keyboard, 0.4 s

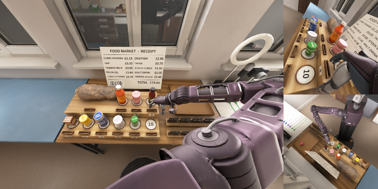R 88 496 289, -6 99 -12, -80 2 60, 71, tips 13 -2 104, 20 81 105, 5 81 105, -9 34 55, -18 32 50. Base. Head -28 51. Camera 639, 0 77 63, 100 0 0

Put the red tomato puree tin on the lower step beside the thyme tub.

> d82 f8 w40 i3 e12 l4
